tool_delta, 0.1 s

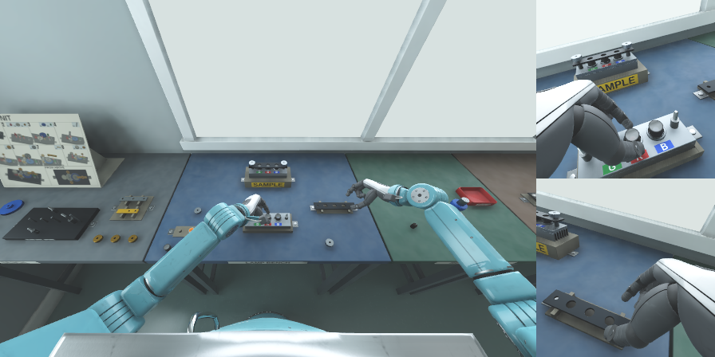R 311 548 387, -51 86 0, 0 0 100, 27, tips 15 18 124, 15 76 126, 7 44 74. L -3 553 325, 51 86 3, 6 0 -100, 14, tips 15 -25 125, 16 -63 126, 7 -45 63. Base. Head 0 48. Camera 607, 0 74 67, 100 0 0

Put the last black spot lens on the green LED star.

R500500500500500500499t500500500i500500500m500500499 L500500500500500500504t500501500i500495500m500501506
